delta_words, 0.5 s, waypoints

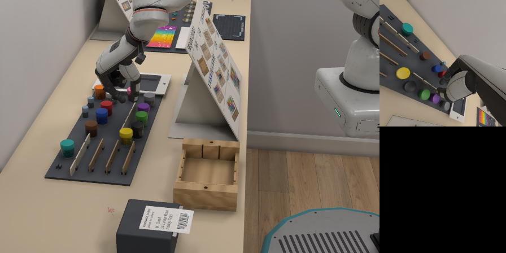R -154 777 1557, 24 94 26, -96 18 23, 1, tips 21 50 176, 23 83 178, 9 62 105, -14 57 94, -30 55 85. Base. Camera 859, 1 49 87, 100 -2 0

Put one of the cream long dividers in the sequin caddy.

R right 2 down 36 away 6 tipnear 14 cw 4 tipleft 2 open 1t500500500i499501500m500500500r500500499l500500500 B500500500
